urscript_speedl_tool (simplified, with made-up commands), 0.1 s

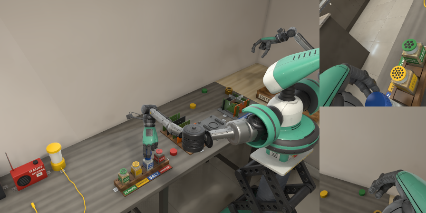R 622 713 1668, -44 88 -17, -57 -13 81, 60, tips 16 9 125, 24 84 125, 6 84 125, -10 41 66, -22 39 59. L -68 995 1064, 0 100 1, -3 0 100, 36, tips 15 -19 124, 24 -70 125, 6 -70 125, -10 -42 56, -22 -42 51. Base. Camera 1130, 0 56 83, 100 0 0

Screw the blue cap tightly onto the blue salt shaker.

right: speedl(in_tool([0.000, 0.000, 0.000, 0.00, 0.00, 0.00]), a=5)
right: rq_move(94)
right: set_thumb([0.000, 0.000, 0.000])
right: set_index([0.000, 0.000, 0.000])
right: set_middle([0.000, 0.000, 0.000])
right: set_ring([0.000, 0.000, 0.000])
right: set_little([0.000, 0.000, 0.000])
left: speedl(in_tool([-0.010, -0.006, 0.009, 0.00, 0.00, 0.00]), a=5)
left: rq_move(199)
left: set_thumb([0.000, 0.000, 0.000])
left: set_index([0.000, 0.000, 0.000])
left: set_middle([0.000, 0.000, 0.000])
left: set_ring([0.000, 0.000, 0.000])
left: set_little([0.000, 0.000, 0.000])
set_base([0.000, 0.000, 0.00])
